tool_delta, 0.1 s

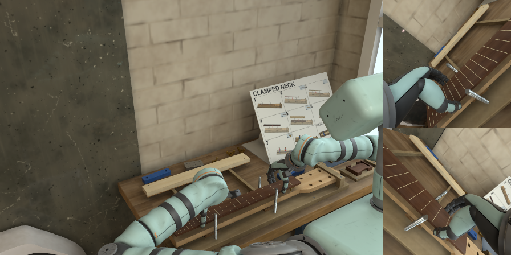R 252 693 942, 0 100 0, -49 0 87, 40, tips 13 12 105, 18 64 105, 3 64 105. L -10 694 798, 0 100 0, 49 0 -87, 48, tips 13 -10 105, 18 -70 105, 3 -71 105. Base. Camera 775, -2 45 89, 100 4 0

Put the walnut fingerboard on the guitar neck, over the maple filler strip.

R500501499500500500485t502525494i500483496m500491498 L500500500500500500485t502475495i500517497m500509499 B500500500
